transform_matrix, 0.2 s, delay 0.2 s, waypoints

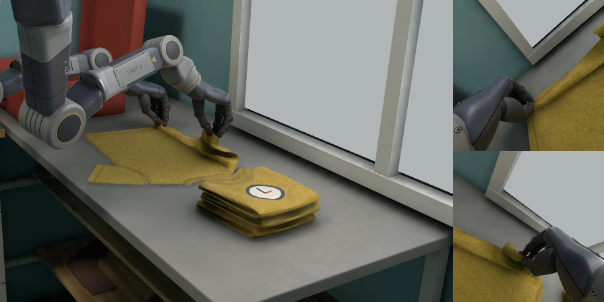R 534 -1 74, 12 0 -99, 99 -3 12, 0, tips 16 42 123, 22 56 126, 4 55 125, -13 51 122, -28 53 109. L 517 245 26, 28 -1 -96, -96 3 -29, 0, tips 16 -49 121, 21 -57 126, 3 -52 124, -12 -48 122, -28 -50 109. Base. Camera -205 -1252 527, 50 80 -33, 86 -51 5
right matrix: 0.029 0.992 0.123 0.534 1.000 -0.029 -0.003 -0.001 0.001 0.123 -0.992 0.074; gripper: 0.000; thumb: 0.016 0.042 0.123; index: 0.022 0.056 0.126; middle: 0.004 0.055 0.125; ring: -0.013 0.051 0.122; little: -0.028 0.053 0.109
left matrix: -0.031 -0.958 0.285 0.517 -1.000 0.030 -0.009 0.245 0.001 -0.285 -0.959 0.026; gripper: 0.000; thumb: 0.016 -0.049 0.121; index: 0.021 -0.057 0.126; middle: 0.003 -0.052 0.124; ring: -0.012 -0.048 0.122; little: -0.028 -0.050 0.109
base: 0.000 0.000 0.000

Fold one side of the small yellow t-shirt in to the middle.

right matrix: 0.028 0.989 0.147 0.501 1.000 -0.028 -0.004 0.001 0.000 0.147 -0.989 0.059; thumb: 0.016 0.050 0.120; index: 0.021 0.050 0.123; middle: 0.004 0.053 0.125; ring: -0.013 0.049 0.122; little: -0.027 0.053 0.109
left matrix: -0.032 -0.971 0.235 0.517 -0.999 0.031 -0.005 0.245 -0.002 -0.235 -0.972 0.026; thumb: 0.020 -0.079 0.101; index: 0.019 -0.031 0.113; middle: 0.005 -0.042 0.119; ring: -0.012 -0.049 0.122; little: -0.027 -0.051 0.109
